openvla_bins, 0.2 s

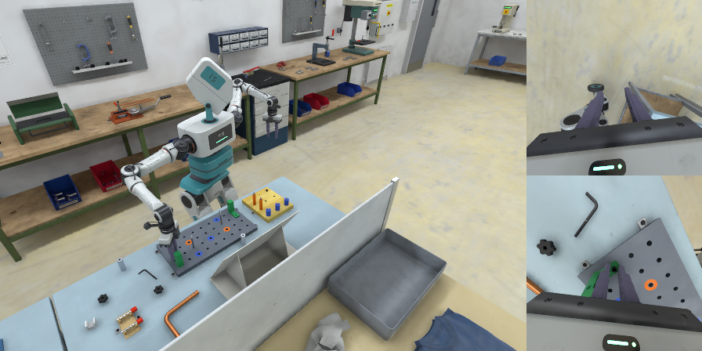R -423 378 1417, 1 83 56, 6 -56 83, 20. L 66 -284 2146, 2 83 56, 91 22 -35, 50. Base. Camera 1147, -2 -83 -56

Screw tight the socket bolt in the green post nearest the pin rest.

128 128 128 127 55 79 39 128 128 128 128 128 128 100 128 128 128
